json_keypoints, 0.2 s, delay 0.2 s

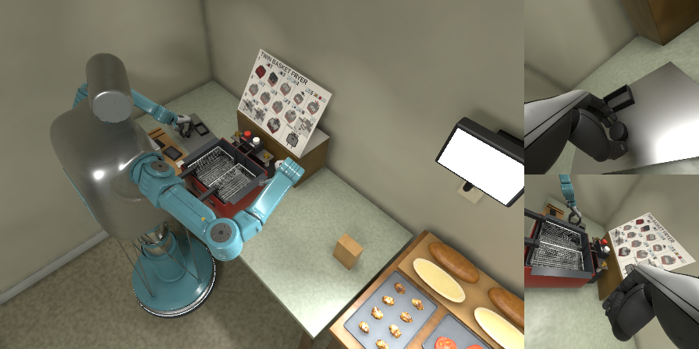R 402 -420 1132, 0 0 -100, 64 77 0, 0, tips 21 44 81, 17 48 124, 6 44 75. L 424 301 842, 0 -1 -100, -97 -25 0, 39, tips 15 -21 124, 22 -75 125, 4 -74 125. Base. Camera -144 -946 2139, 41 47 -78, 75 -66 -1
{"right": {"points": [402.0, -419.4, 1251.7, 395.5, -427.2, 1131.7, 408.3, -411.9, 1131.7], "thumb": [20.7, 44.0, 80.7], "index": [17.3, 47.7, 124.5], "middle": [5.9, 43.9, 74.7]}, "left": {"points": [424.8, 301.8, 961.6, 395.9, 293.6, 841.7, 452.9, 308.2, 841.4], "thumb": [14.7, -20.8, 124.2], "index": [22.4, -75.4, 125.5], "middle": [4.0, -73.8, 125.0]}, "base": [0.0, 0.0, 0.000]}

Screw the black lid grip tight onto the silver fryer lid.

{"right": {"points": [402.1, -419.4, 1251.6, 395.7, -427.3, 1131.6, 408.6, -412.0, 1131.6], "thumb": [20.6, 43.9, 80.6], "index": [17.3, 48.5, 124.7], "middle": [6.0, 43.9, 74.6]}, "left": {"points": [425.0, 301.7, 961.8, 412.2, 277.0, 841.9, 437.7, 325.9, 841.7], "thumb": [15.1, -20.9, 124.8], "index": [21.5, -72.0, 125.5], "middle": [4.0, -72.2, 125.5]}, "base": [0.0, 0.3, 0.000]}
